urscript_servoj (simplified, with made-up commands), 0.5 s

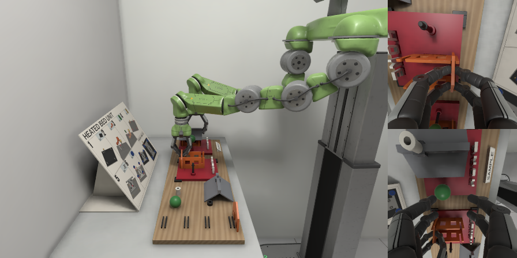R joints 4 1 78 30 127 139 -56, 557 -233 156, 0 0 -100, -100 3 0, 59, tips 18 -38 147, 18 37 147, -18 38 147, -18 -38 147. L joints -27 55 15 20 35 -109 -119, 631 -75 97, 0 0 -100, 100 -2 0, 1, tips 18 9 145, 18 -8 146, -18 -8 146, -18 8 146. Torso joints 802. Base. Camera 596 977 582, -2 -94 -33, -100 2 -1
right: servoj([0.0751, 0.0184, 1.3550, 0.5256, 2.2096, 2.4342, -0.9744])
right: rq_move(136)
right: set_thumb([0.018, -0.038, 0.147])
right: set_index([0.018, 0.037, 0.147])
right: set_middle([-0.018, 0.038, 0.147])
right: set_ring([-0.018, -0.038, 0.147])
left: servoj([-0.4627, 0.9543, 0.2567, 0.3564, 0.6078, -1.9045, -2.0830])
left: rq_move(254)
left: set_thumb([0.018, 0.009, 0.145])
left: set_index([0.018, -0.008, 0.146])
left: set_middle([-0.018, -0.008, 0.146])
left: set_ring([-0.018, 0.008, 0.146])
set_torso([0.802])
set_base([0.000, 0.000, 0.0000])

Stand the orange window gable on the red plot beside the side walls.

right: servoj([0.0751, 0.0172, 1.3571, 0.5255, 2.2085, 2.4355, -0.9755])
right: rq_move(135)
right: set_index([0.018, 0.038, 0.147])
left: servoj([-0.4635, 0.9547, 0.2551, 0.3537, 0.6069, -1.9055, -2.0811])
left: rq_move(245)
left: set_thumb([0.018, 0.012, 0.146])
left: set_index([0.018, -0.010, 0.146])
left: set_middle([-0.018, -0.010, 0.146])
left: set_ring([-0.018, 0.011, 0.146])
set_base([0.000, 0.000, 0.0001])
